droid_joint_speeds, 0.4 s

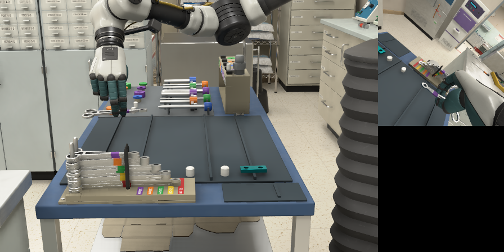R joints 27 53 73 78 -83 -52, 477 -518 139, 0 1 -100, 76 64 1, 6, tips 15 37 124, 23 57 125, 7 57 125, -10 42 56, -22 42 51. Torso joints 425. Base. Camera 1216 197 426, -77 -55 -31, -58 82 -1

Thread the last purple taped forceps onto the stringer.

[0.06, -0.02, -0.07, -0.03, -0.04, -0.04, 1.00, 0.000, 0.000, 0.000, 0.000, 0.000, 0.000, 0.000, 0.000, 0.000, 0.000, 0.000, 0.000, 0.000, 0.000, 0.000, 0.000, 0.000, 0.000, 0.000]
